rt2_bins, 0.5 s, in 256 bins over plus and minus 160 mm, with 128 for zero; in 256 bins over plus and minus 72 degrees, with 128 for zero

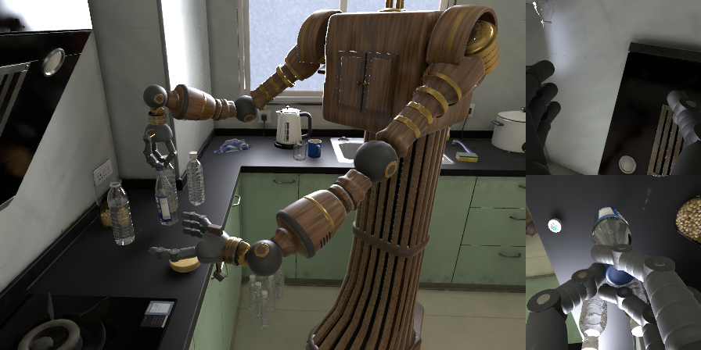R 552 -529 254, 3 -3 -100, 69 -72 4, 24, tips 0 -15 143, 23 -10 139, 0 27 148, -23 -10 139. L 741 -88 245, 46 -89 0, 89 46 0, 112, tips 0 65 145, 23 -64 147, 0 -64 147, -23 -64 147. Camera 1058 611 714, -60 -70 -39, -76 65 -1

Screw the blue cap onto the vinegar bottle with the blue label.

0 125 127 129 128 128 128 236 128 128 128 128 128 128 128 128 128 128 128 128 128 128 128 128 128 128 29 128 128 128 128 128 128 128 128 128 128 128 128
